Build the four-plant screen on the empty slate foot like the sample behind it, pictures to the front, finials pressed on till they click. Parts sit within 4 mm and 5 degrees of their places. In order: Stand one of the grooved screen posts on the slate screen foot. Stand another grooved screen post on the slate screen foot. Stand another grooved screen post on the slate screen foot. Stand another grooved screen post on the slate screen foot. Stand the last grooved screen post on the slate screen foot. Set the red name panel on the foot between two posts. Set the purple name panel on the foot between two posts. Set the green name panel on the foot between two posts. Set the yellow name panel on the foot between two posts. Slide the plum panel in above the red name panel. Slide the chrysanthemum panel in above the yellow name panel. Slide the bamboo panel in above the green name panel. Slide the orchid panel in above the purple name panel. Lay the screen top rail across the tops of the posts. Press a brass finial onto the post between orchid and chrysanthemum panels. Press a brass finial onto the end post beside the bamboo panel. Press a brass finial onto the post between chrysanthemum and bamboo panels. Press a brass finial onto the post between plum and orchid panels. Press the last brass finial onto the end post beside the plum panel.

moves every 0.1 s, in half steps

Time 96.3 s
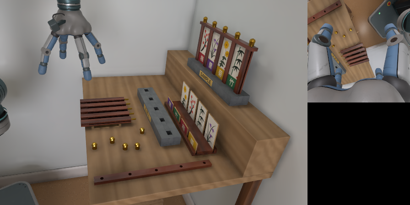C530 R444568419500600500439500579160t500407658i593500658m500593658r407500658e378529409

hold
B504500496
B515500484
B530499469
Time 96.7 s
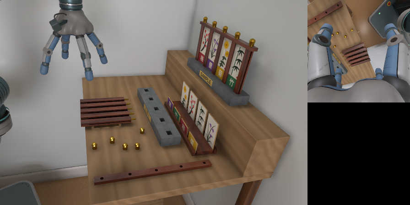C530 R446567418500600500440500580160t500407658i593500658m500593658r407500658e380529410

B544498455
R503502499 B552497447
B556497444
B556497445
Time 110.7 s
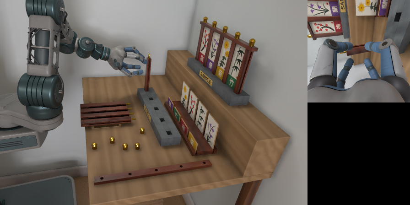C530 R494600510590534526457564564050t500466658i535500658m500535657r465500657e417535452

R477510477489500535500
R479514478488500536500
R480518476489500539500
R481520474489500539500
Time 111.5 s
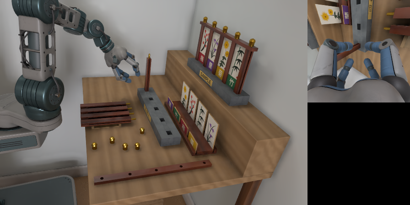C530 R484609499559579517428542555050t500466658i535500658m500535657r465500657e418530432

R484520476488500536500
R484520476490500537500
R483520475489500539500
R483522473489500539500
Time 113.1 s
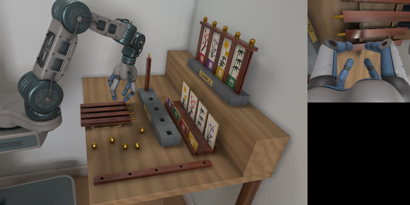C530 R473628484479598495416485551050t500466658i535500658m500535657r465500657e439537442

hold
hold
R500512500500498500500
R500524500e506512501
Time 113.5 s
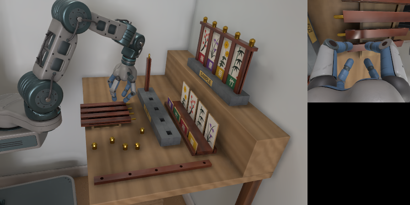C530 R473630484480598495415485551050t500466658i535500658m500535657r465500657e439537442

R500526500
R501518498
R498510505500496500500
R495504511500494500500
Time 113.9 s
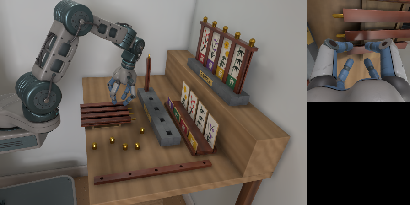C530 R473633485480598494414485549050t500466658i535500658m500535657r465500657e440539443

R494500515501492498500
R494500513500492500500
R498502505500492500500
R501504498500492500500
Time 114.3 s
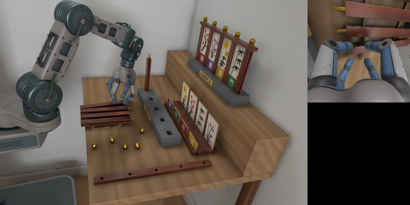C530 R472634487480598493411485544050t500466658i535500658m500535657r465500657e440539444

R501514494
R500522496
R500522500
R500516500
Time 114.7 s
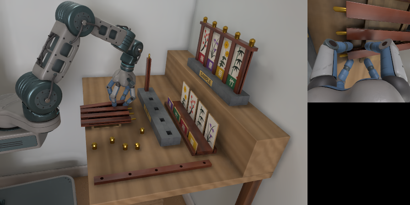C530 R472637486480598493411485543050t500466658i535500658m500535657r465500657e441540445

hold
R500504500
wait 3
Rt500505500i495500500m500495500r504500500
hold
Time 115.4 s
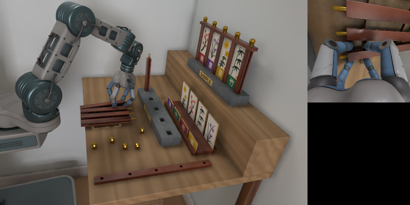C530 R472638486480598493411485543049t500467658i534500658m500534658r466500657e441540445

Rt500505500i495500500m500495500r504500500
Rt500505500i494500500m500495500r504500500
Rt500505500i500500499m500495500r499500500
Rt500505500i501500500m500495500r499500500
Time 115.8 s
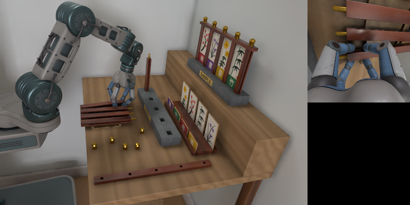C530 R472638486480598493411485543037t500473658i529500658m500528658r469500657e441540445

Rt500504498i492500497m500494497r507500498
Rt500510495i479500492m500483492r520500493
Rt500517491i470500486m500473485r530500486
Rt500518491i471500485m500471484r529500485
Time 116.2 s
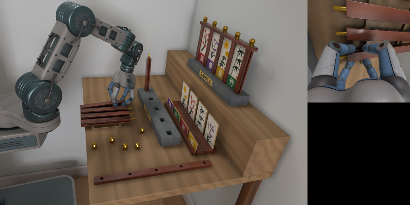C530 R472638486480598493411485543032t500475657i526500657m500526657r472500657e441540445

R500494500
R500484500501500498500
R503468499501500494500
R507454499504502486500
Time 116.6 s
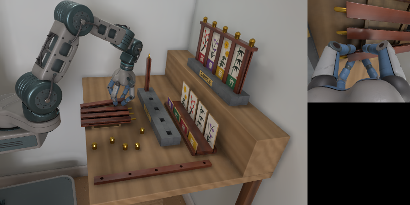C530 R472635486482598493411487543031t500476656i526500657m500526657r472500656e439539444

R515444500508504477500
R526440501511506470500
R536442503511508465500
R543446501512508464500
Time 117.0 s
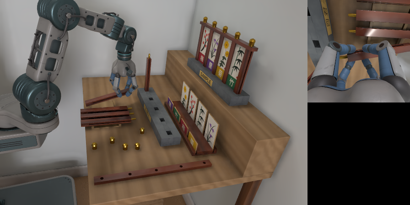C530 R478623487502600501411502546031t500476656i526500657m500526657r472500656e430534437

R548450501514508463500
R548454501514508463500
R548454501514506463500
R550454500514506463500
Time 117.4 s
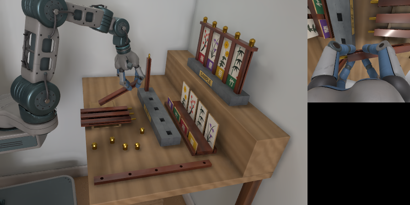C530 R489613487529595510417520552031t500476656i526500657m500526657r472500656e423531430

R549454498516508463500
R548454499516508463500m499472485
R546454500516506463500m499472485
R546452499516506463500m499472485
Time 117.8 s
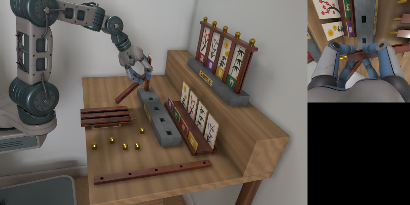C530 R500603487554582518427535559031t500476656i526500657m500526657r472500656e419530425

R548452499518506464500m499473485
R548452501518504464500m498473485
R543456501518504464500m498472485
R541460501520504465500m498472485
